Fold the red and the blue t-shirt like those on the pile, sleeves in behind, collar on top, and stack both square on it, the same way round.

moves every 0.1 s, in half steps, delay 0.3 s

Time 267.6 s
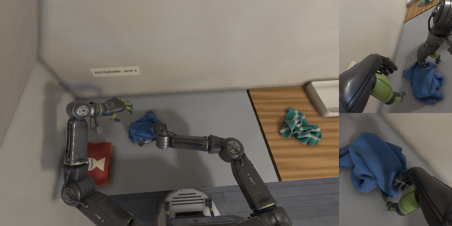C562 R485727336500600500476500597043t515518624i521576625m504576625r488576621l472577609e567675298 L447680341512599508420514442058t515490624i521417625m504417626r487417621l472414609e418668260

Rt500504500i500495500m500495500r500496500l500495500
R502498501t500504500i500495500m500495500r500496500l500495500
R502498501t500504500i500495500m500495500r500496500l500495500
R502498501t500504500i500494500m500495500r500496500l500495500
R500500500t500505500i500494500m500495500r500496500l500495500
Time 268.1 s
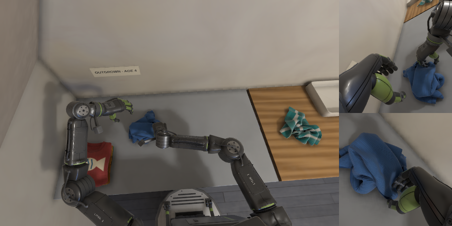C562 R485727337500600500476500597028t515524624i521568625m504567625r488569621l472569609e567675298 L447680341512599508420514442058t515490624i521417625m504417626r487417621l472414609e418668260

R500500500t500505500i500494500m500495500r500496500l500495500
R502500501t500505500i500494500m500495500r500496500l500495500
Rt500505500i500493500m500495500r500496500l501495500
R502500501t500505500i500493499m500495500r500496500l501495500
R502500501t500506500i500492499m500495500r500496500l500495500
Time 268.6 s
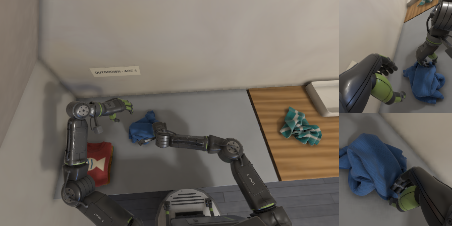C562 R485727337500600500476500597015t515531625i521561626m504560625r488563621l472561609e567675298 L447680341512599508420514442058t515490624i521417625m504417626r487417621l472414609e418668260

Rt500507500i500492499m500495500r500496500l500495500
Rt500508500i500493499m500494500r500496500l500495500
R503502499t500507499i500492498m500494500r500495500l500495500
Rt501514496i499491497m500496498r500492500l500497500
R501500498t502528489i498485494m501493496
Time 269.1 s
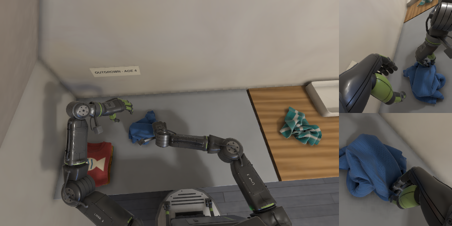C562 R485727338500600500476500597004t515535626i521554627m504553626r488557621l472553609e567675298 L447679341512599508420514442058t515490624i521417625m504417626r487417621l472414609e418668260

Rt504539482i497479491m501490494r500495500
Rt505540480i497478490m501489494
R503500499
Rt505540480i497479490
hold
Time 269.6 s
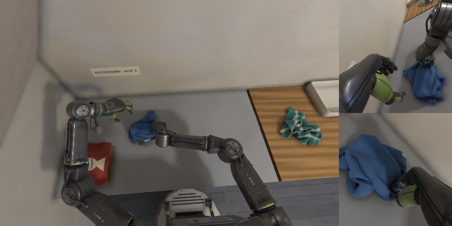C562 R485727338500600500476500597000t515536626i521552626m504551626r488548622l472549609e566676298 L447679341512599508420514442058t515490624i521417625m504417626r487417621l472414609e418668260

hold
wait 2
R503490499502502501500
R503476499
R504462500502500501500
R505450498504500502500
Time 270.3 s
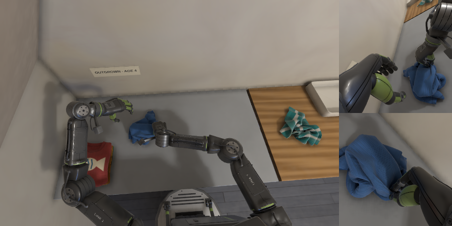C562 R485727338500600500476500597000t515538625i522551626m502548625r488547622l472549609e566676298 L447679341512599508420514442058t515490624i521417625m504417626r487417621l472414609e418668260

R506438496506500502500
R506430496506500502500
R510428498506500500500
R512426496506500500500
R514428497507500503500e512450498
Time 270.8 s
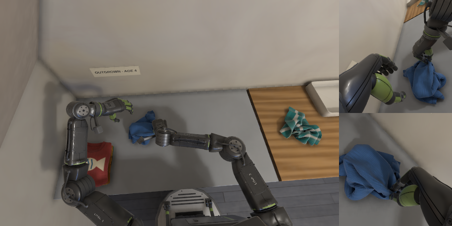C562 R485717338499600503477497597000t515539625i522552626m502548625r488547622l472549609e568671298 L447680341512599508420514442058t515490624i521417625m504417626r487417621l472414609e418668260

R517430496507498503500e521440496
R524432495509496504500e527448498
R530432495510494502500e532460500
R536434496510494502500e539460499
R543436496509496504500e545448495
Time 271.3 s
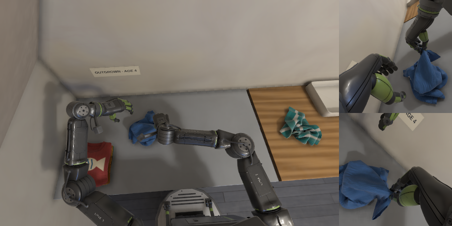C562 R488700338497600509477491597000t515539625i522552626m502548625r488547622l472549609e572659298 L446680341512599508420514442058t515490624i521417625m504417626r487417621l472414609e418669260

R547438496509496504500e551452493
R548440494510496502500
R544448492508496501500
R541456495506496502500
R532468496506496502500
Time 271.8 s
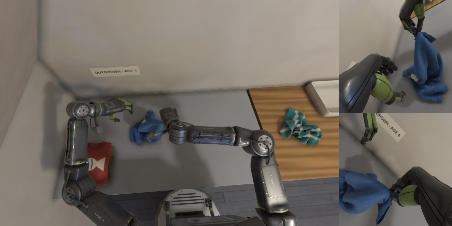C562 R498680337494598519472480594000t515539625i522552626m502548625r488547622l472549609e584646297 L447679341512599508420514442058t515490624i521417625m504417626r487417621l472414609e418669260

R523478497
R512488496
R505494498
hold
hold
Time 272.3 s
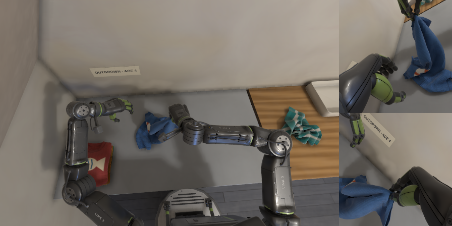C562 R507670336492597524470474592000t515539625i522552626m502548625r488547622l472549609e594642296 L447679341512599508420514442058t515490624i521417625m504417626r487417621l472414609e418669260

hold
hold
hold
hold
hold
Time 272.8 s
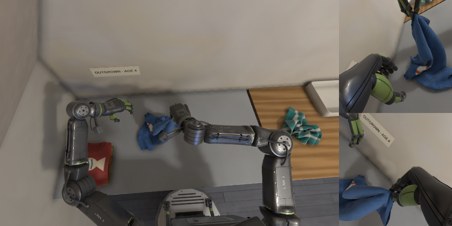C562 R507670336492597524470474592000t515539625i522552626m502548625r488547622l472549609e595642296 L447680341512599508420514442058t515490624i521417625m504417626r487417621l472414609e418669260

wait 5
R507488499502500501500
R512478498504500502500
R518468499504500502500
R524462499506500502500
R530452500506500502500
R535446499507500503500e527476487
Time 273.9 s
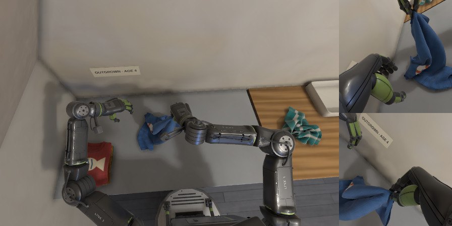C562 R508668336491596525470473591000t515539625i522552626m502548625r488547622l472549609e596641296 L446680341512599508420514442058t515490624i521417625m504417626r487417621l472414609e418669260

R541438500507500503500e535474484
R546436500509500504500
R550436499510500502500
R552438500510500502500
R554442501509500504500
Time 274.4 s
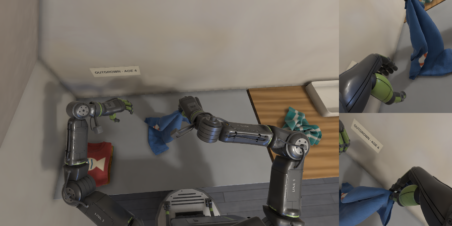C562 R517653337489594532471466590000t515539625i522552626m502548625r488547622l472549609e603636293 L447679341512599508420514442058t515490624i521417625m504417626r487417621l472414609e418669260

R556444502509500504500
R558448500507500503500
R558450500508500501500e545492480
R562452502508500501500e546494478
R565452501509500504500e546500478
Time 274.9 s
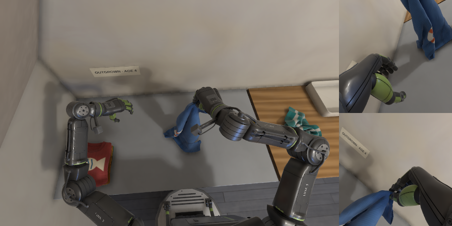C562 R530639338487591539472458586000t515539625i522552626m502548625r488547622l472549609e614633289 L447680341512599508420514442058t515490624i521417625m504417626r487417621l472414609e418669260

R566456502507500503500e547506481
R568458503507500503500e545506480
R570460503507500503500
R571462501509500504500
R567464500507500503500
